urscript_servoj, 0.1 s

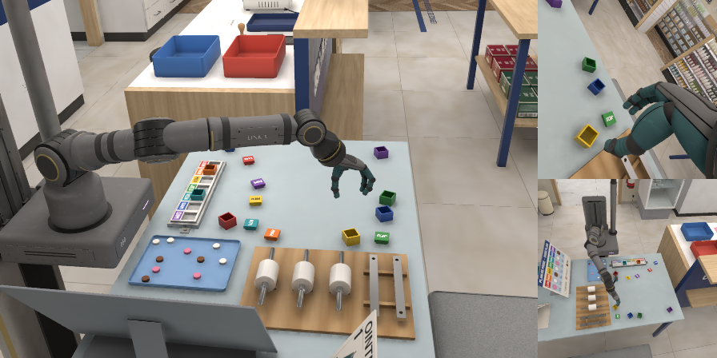R joints 19 70 62 46 -53 49 -4, 698 87 986, -1 0 -100, 91 41 -1, 53, tips 13 7 104, 18 71 105, 3 72 105. Torso joints 582. Base. Camera 704 -1016 1682, -15 84 -51, 99 15 -5
servoj([0.3298, 1.2167, 1.0830, 0.8042, -0.9303, 0.8554, -0.0780])
rq_move(88)
set_thumb([0.013, 0.007, 0.104])
set_index([0.018, 0.071, 0.105])
set_middle([0.003, 0.072, 0.105])
set_torso([0.582])
set_base([0.000, 0.000, 0.0000])

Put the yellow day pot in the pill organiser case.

servoj([0.3113, 1.2934, 1.0287, 0.8127, -0.9510, 0.7517, -0.0632])
set_thumb([0.013, 0.006, 0.104])
set_index([0.018, 0.072, 0.105])
set_base([0.000, 0.000, 0.0001])
